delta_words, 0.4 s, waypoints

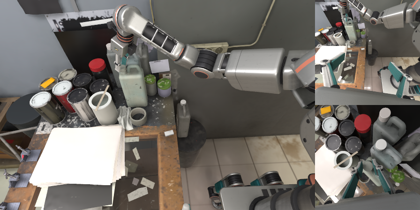R -204 540 661, -32 93 20, 55 0 84, 33. L 105 406 46, -5 57 82, 98 20 -8, 144. Camera 828, -5 79 61, 100 6 0

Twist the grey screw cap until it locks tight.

R right 1 down 1 cw 19 close 10 L right 0
